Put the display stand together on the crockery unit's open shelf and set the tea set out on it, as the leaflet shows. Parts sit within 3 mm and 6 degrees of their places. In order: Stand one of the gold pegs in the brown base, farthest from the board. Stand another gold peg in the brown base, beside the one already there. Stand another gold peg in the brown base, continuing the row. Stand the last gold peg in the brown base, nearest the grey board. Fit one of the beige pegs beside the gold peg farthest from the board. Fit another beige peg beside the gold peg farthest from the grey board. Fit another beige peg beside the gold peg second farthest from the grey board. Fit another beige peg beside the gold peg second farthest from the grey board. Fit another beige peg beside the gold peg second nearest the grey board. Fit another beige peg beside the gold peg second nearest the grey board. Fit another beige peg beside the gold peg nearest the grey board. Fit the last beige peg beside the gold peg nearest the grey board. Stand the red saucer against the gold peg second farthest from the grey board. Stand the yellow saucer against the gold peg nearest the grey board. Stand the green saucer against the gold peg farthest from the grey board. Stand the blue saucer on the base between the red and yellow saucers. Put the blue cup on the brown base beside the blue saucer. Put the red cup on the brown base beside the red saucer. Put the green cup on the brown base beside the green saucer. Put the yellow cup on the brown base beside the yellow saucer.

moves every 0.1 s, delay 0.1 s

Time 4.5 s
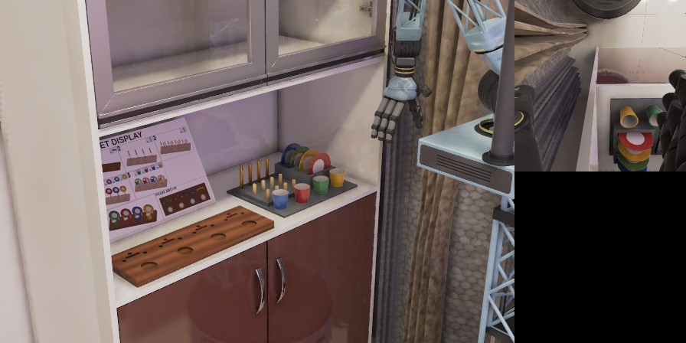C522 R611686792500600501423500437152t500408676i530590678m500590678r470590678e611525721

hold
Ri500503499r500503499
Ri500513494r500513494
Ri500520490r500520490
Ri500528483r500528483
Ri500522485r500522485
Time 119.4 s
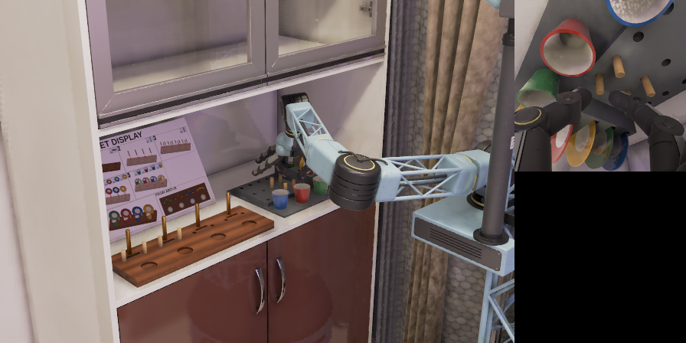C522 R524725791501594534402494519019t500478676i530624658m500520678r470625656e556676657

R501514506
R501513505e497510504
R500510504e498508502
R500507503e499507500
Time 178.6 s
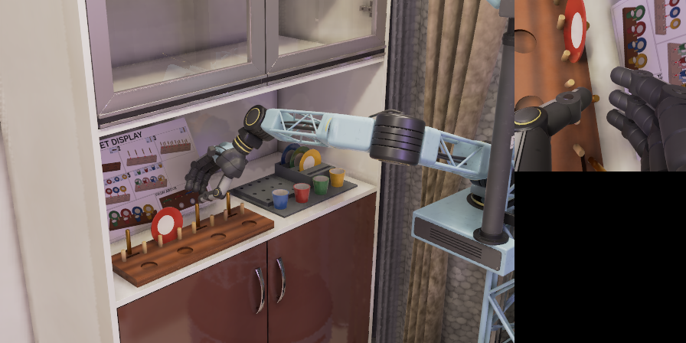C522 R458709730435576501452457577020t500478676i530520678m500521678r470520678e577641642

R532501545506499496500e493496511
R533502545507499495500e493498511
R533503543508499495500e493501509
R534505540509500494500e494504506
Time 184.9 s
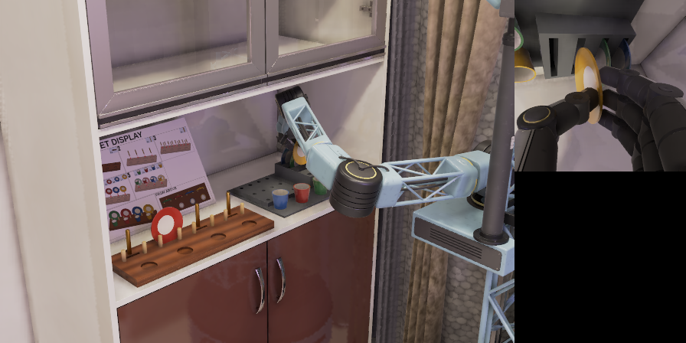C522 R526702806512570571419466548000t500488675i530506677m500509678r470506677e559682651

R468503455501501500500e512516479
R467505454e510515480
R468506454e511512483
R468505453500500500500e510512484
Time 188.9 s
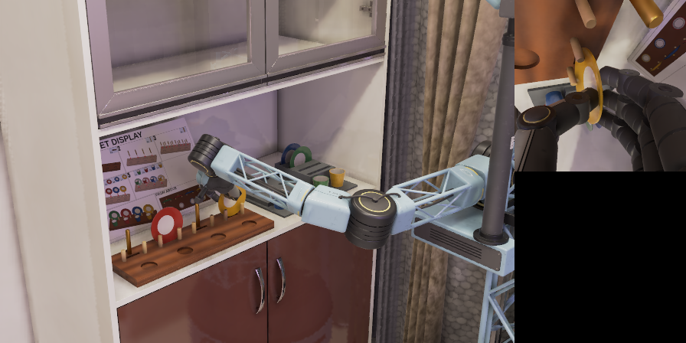C522 R469717738511570571420464548000t500488675i530506677m500509678r470506677e564695641

R501503500
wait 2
Rt500512495i500494498m500491497r500494498
Rt500502500i500499500m500498500r500499500
Rt500499500i500501500m500501500r500501500
hold
Rt500499499i500501499m500501499r500501499
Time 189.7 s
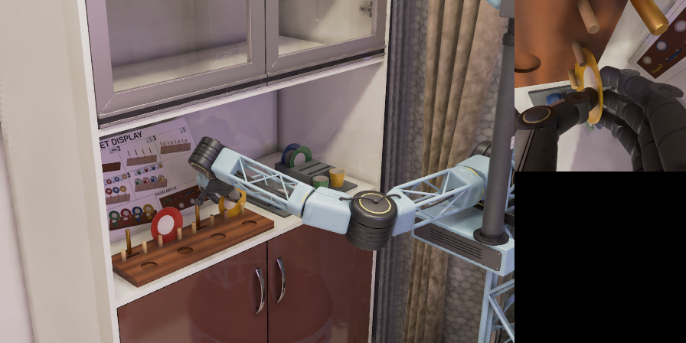C522 R470718737511570571420464548001t500486676i530508678m500511679r470508678e565695641

hold
Rt500496500i500504500m500504500r500504500
Rt500491500i500510501m500509500r500511501
Rt500490500i500511501m500510500r500512501
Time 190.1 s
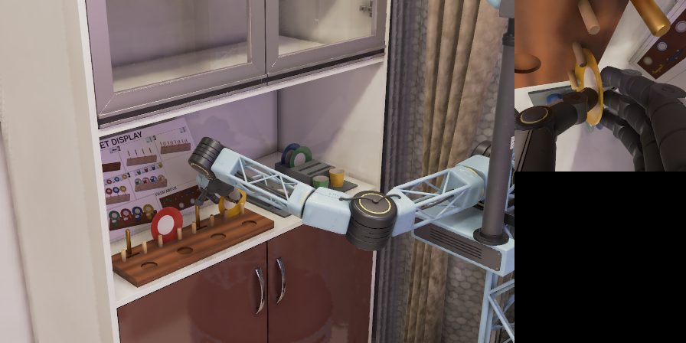C522 R470718737511570571420465548005t500484675i530510677m500513678r470510677e565695641

Rt500494501m500506500
Rt500498500r500504500
Ri500502500
R500498498
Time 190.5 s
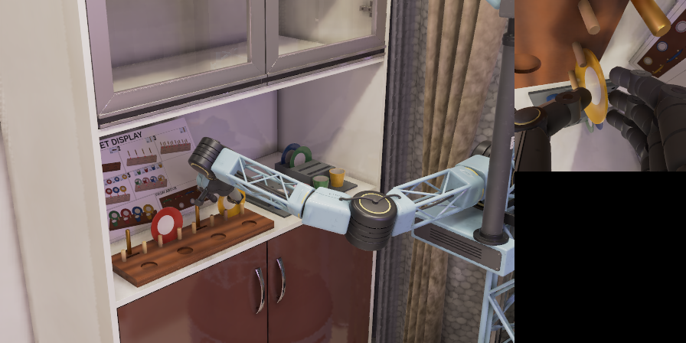C522 R470718737511570571420465548020t500477676i530520678m500520678r470520678e565695641

R499494494e500500500
R499490490e502498498
R498488489e500495497
R500485490e503493497
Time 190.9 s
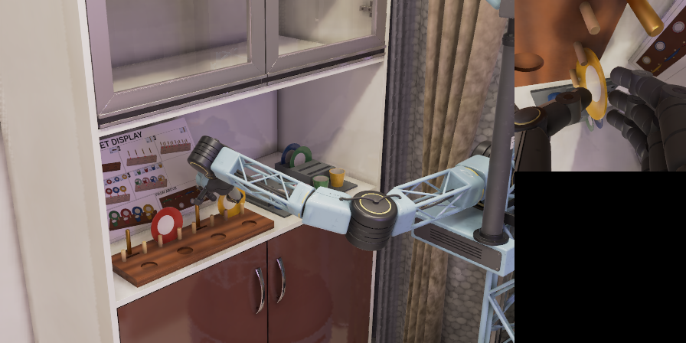C522 R469715734511570571420464548019t500477676i530520678m500520678r470520678e565694641

R504482495e502490497
R511479504e504490495
R520477517e505492493
R528479529e504493494
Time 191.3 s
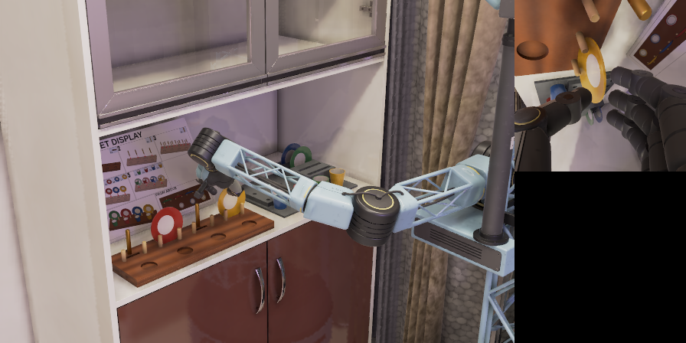C522 R472708734511570571420464548019t500478676i530520678m500520678r470520678e566690639

R532487538e504497494
R533497544e502502497
R533506546e500504499
R531512546500500499500e498506502
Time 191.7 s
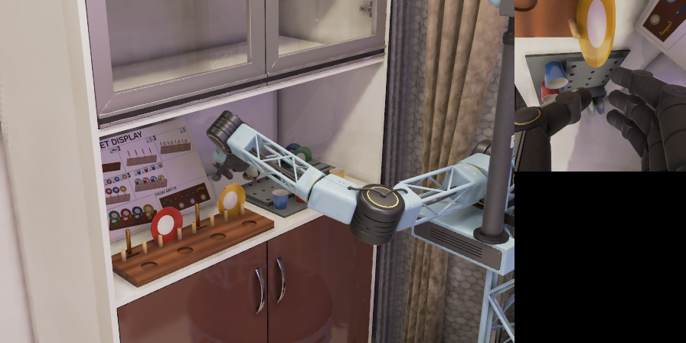C522 R485704750511570570420465548019t500478676i530520678m500520678r470520678e568690637

R530511547e495505505
R530510548
R530506549e491500511
R529504549500501500500e489499515
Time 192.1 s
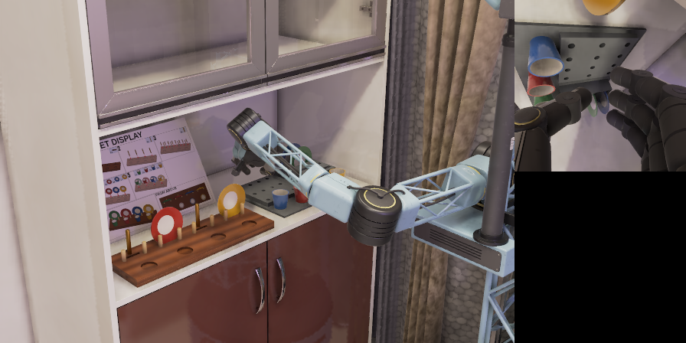C522 R498708770511571570419465548019t500478676i530520678m500520678r470520678e565690640

R528502549e488497517
R528500549e488493518
R529500549e487490521
R528502550500500499500e486490524
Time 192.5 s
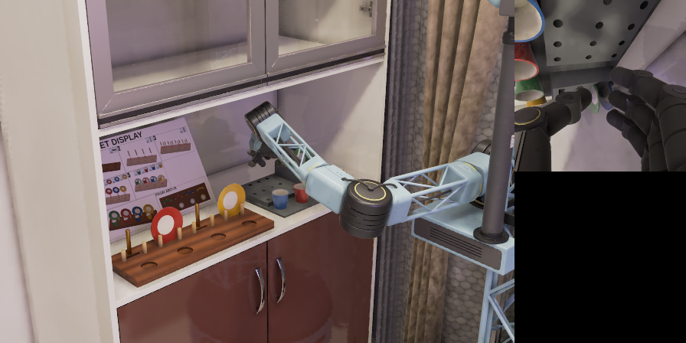C522 R510709791512571570420466549019t500478676i530520678m500520678r470520678e560687648

R528503550e485491527
R526504548500500500500e486493526
R524507543e487495526
R519510536500500500500e489499523
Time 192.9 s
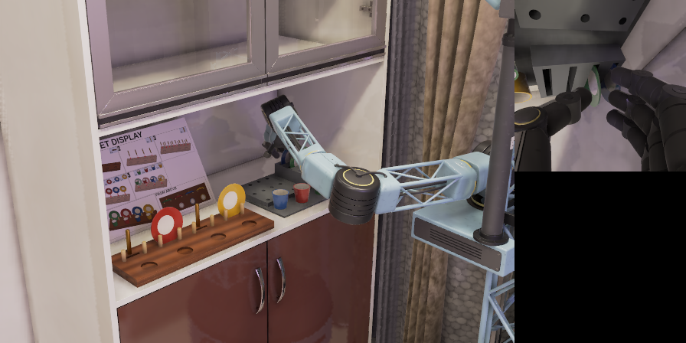C522 R521710812512571569419466549019t500478676i530520678m500520678r470520678e554684660

R513509526
R507507516
R502504507500500500500
hold
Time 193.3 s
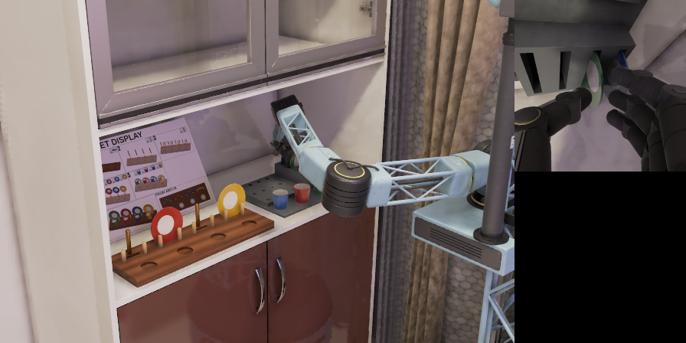C522 R526714822512571569419467549019t500478676i530520678m500520678r470520678e552684665

hold
R501504504
R502510510
R503512513
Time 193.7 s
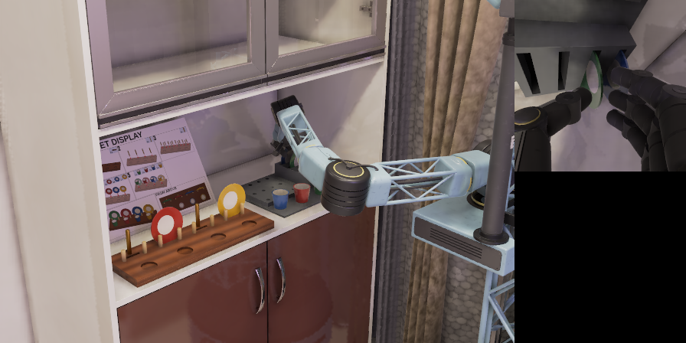C522 R526715823512571569419467549019t500478676i530520678m500520678r470520678e551684666

R503511511t500501500i500498500m500498500r500499500e497506507
R502509508i500499500m500499500e497507507
R501507506t500507498i500496499m500496499r500497499e498506504
R501503504t500502500i500499500m500499500r500499500e499501502
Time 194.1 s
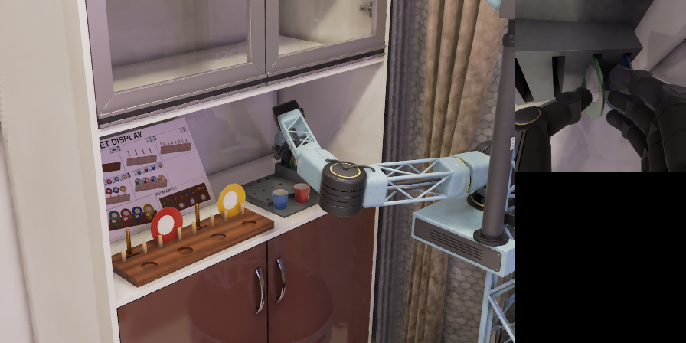C522 R527720827513571569419467549018t500478675i530519678m500519678r470520678e550686669

Rt500504498i500497499m500497499r500498499
Rt500498501i500501500m500501500r500500501
Rt500501500i500499500m500499500r500499500
Rt500507498i500496499m500496499r500496499
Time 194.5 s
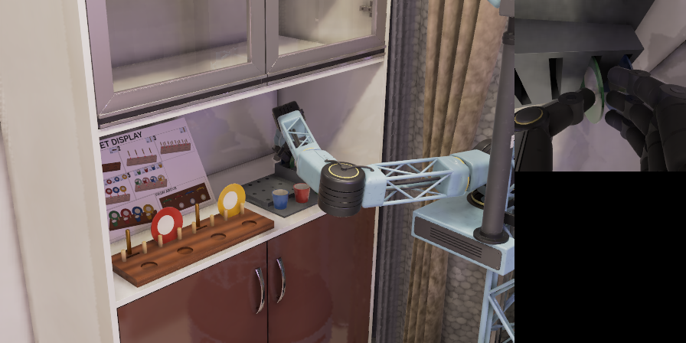C522 R527721828512571569419467549013t500481675i530517678m500517678r470518678e550686670

Rt500501501i500498500m500498500r500498500
Rt500502502i500497501m500496501r500496501
Rt500501502i500497501m500497501
Rt500503501i500496501m500496501r500496501
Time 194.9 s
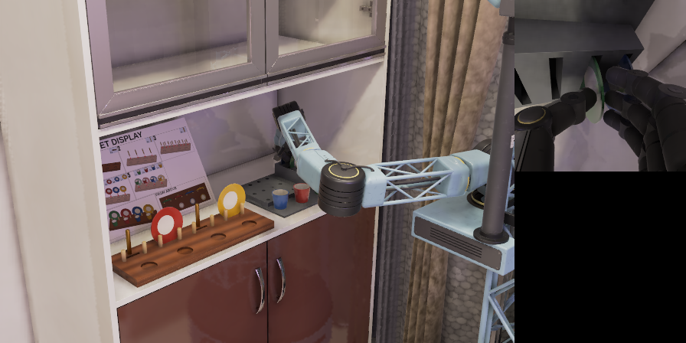C522 R527721828512571569419467549007t500484676i530514678m500514678r470515678e550686670

Rt500505500i500495500m500494500r500494500
Rt500505500i500495500m500494500r500494500
Ri500498499m500498499r500497499
Rt500509496i500496498m500495497r500496498
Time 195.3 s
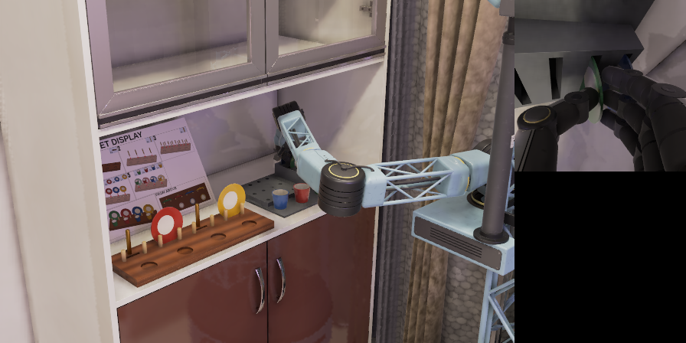C522 R527720828512571569419467549001t500487677i530509678m500511679r470509678e550686670

Rt500516491i500493496m500490495r500493496
Rt500520489i500490496m500487494r500490495
Ri500491496
R500499500t500519490i500490496m500486494
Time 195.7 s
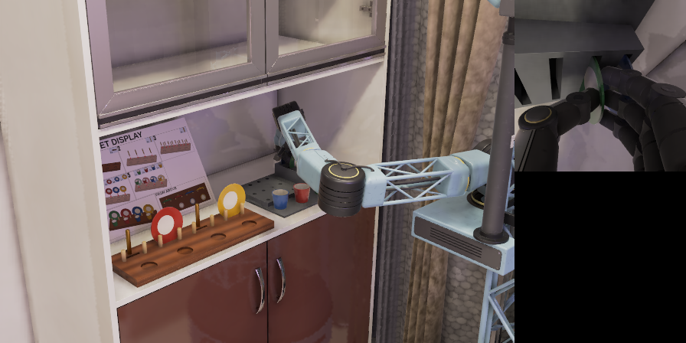C522 R527721828512571569419467549000t500489675i530508677m500511678r470508677e550686670

R500493500
R500487500
R501483500
R500482500
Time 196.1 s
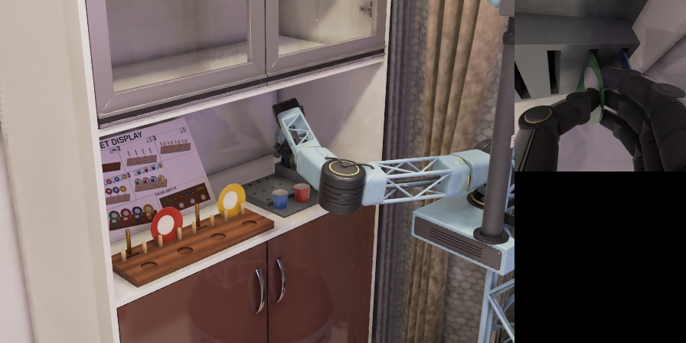C522 R527716828512572569419467549000t500489675i530507677m500511678r470508677e550683670

R500482501e500494501
R500482500
R500484497
R499485491
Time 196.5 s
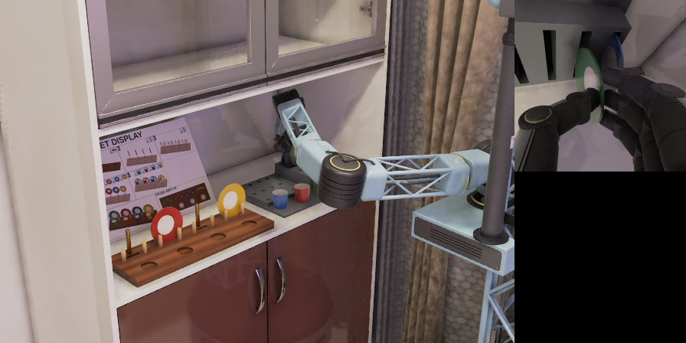C522 R527709827512572569419467549000t500489675i530507677m500511678r470508677e550680670

R496488478501500501500
R493491465502501502500e511506473
R490493453502502502500e515513465
R487495448501502502500e518516461
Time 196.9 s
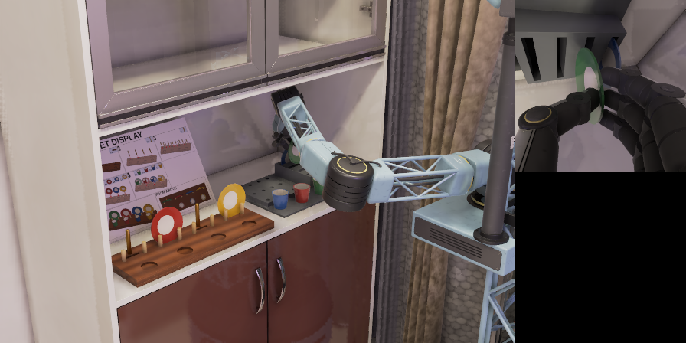C522 R524705814511571570421464549000t500489675i530507677m500511678r470508677e554681659

R484496445501502502500e520515461
R483497445501502502500e521514463
R481498446501502502500e519514469
R479498447e519512473
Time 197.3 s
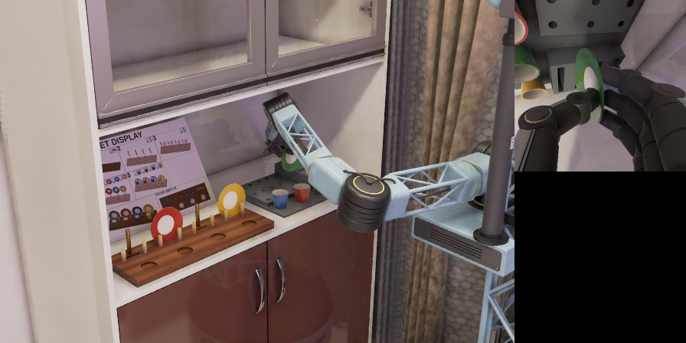C522 R517704791511570571423460550000t500489675i530507677m500511678r470508677e563688644

R476499447500501501500e517510476
R474500448500501502500e515511480
R471499450500502502500e512505484
R469502452499502502500e509505489
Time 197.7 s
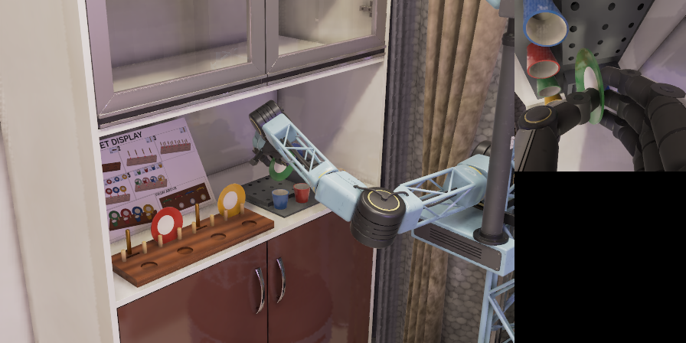C522 R507703769510569571425458551000t500489675i530507677m500511678r470508677e569692635

R466501454499501502500e505504494
R466500455498501503500e504499495
R465501456497501503500e502496498
R464502457497500504500e501496499
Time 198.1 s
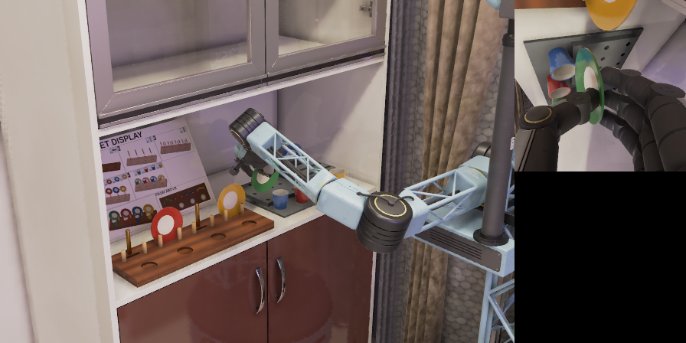C522 R492704749509571570428456554000t500489675i530507677m500510678r470508677e571692632

R465501459497500504500e500493500
R467503460497500505500e499494501
R465502460496500506500e499494502
R464501459495500508500e498492503
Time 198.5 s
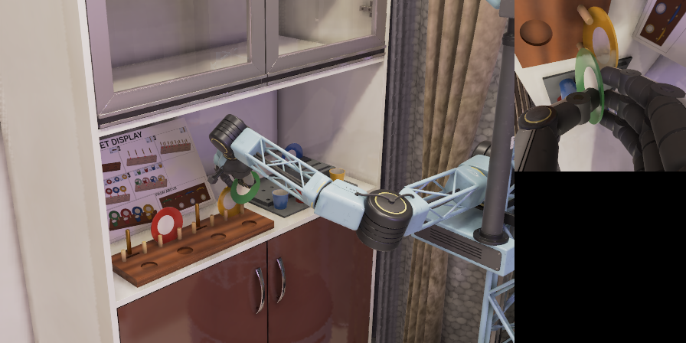C522 R477705732505574567431453556000t500489675i530507677m500511678r470508677e571690633

R464502457495499510500e498489501
R464502456494499510500e501489500
R465502456493499512500e500491500
R464503457492499513500e501493500
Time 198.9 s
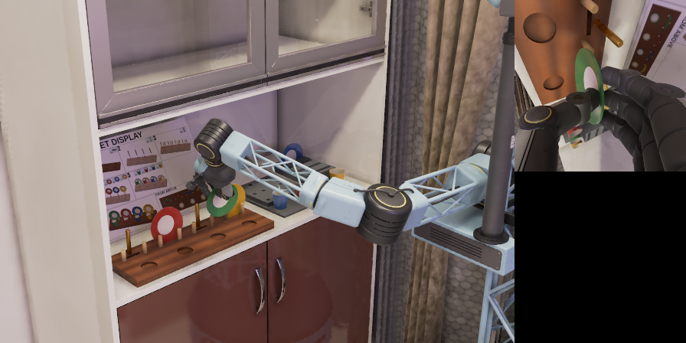C522 R462706713494578562438448559000t500489675i530507677m500510678r470508677e571687633

R464502457492498514500e500490499
R464501458491498515500e503492498
R464501460489498516500e503493498
R464501463488497516500e503493498
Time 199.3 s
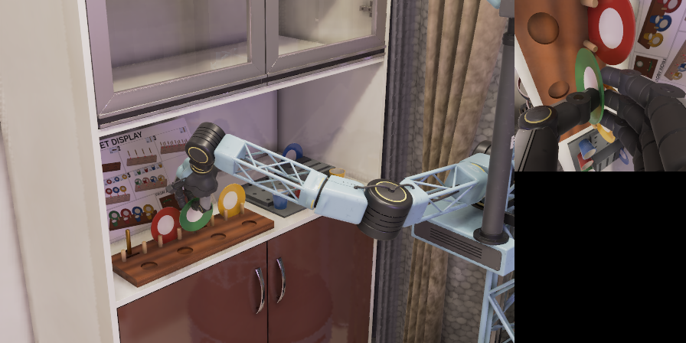C522 R446708695476582552448444565000t500489675i530507677m500510678r470508677e571684633

R465499468488496516500e502491498
R468499474487496516500e503491497
R470498481486495515500e503491498
R473496487485495514500e501489500
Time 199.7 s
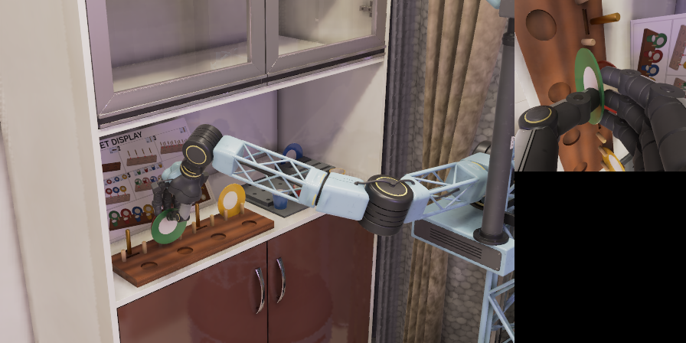C522 R432708683456583535456446572000t500489675i530507677m500510678r470508677e571680633

R475496494485494513500e498488503
R476496499485494512500
R480497503487495511500
R483496505488495509500i500491497m500485494r500492497
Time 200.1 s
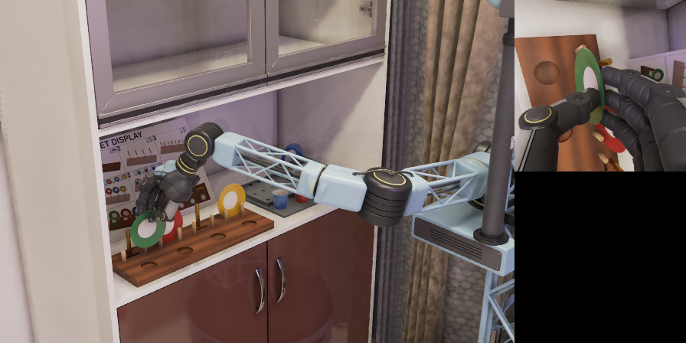C522 R422707680442580515459455579000t500489675i530507677m500510678r470508677e570675635

R486497506489495508500
R486498510490496507500
R488500510492497506500e493495510
R491502509494497504500e494498509
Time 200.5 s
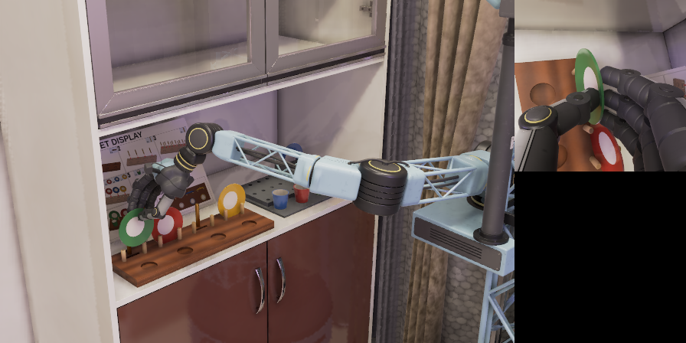C522 R416706682434575500458462582000t500489675i530507677m500510678r470508677e568671639

R495503506e496499506
R499500503e500500501
hold
R501499500500500501500
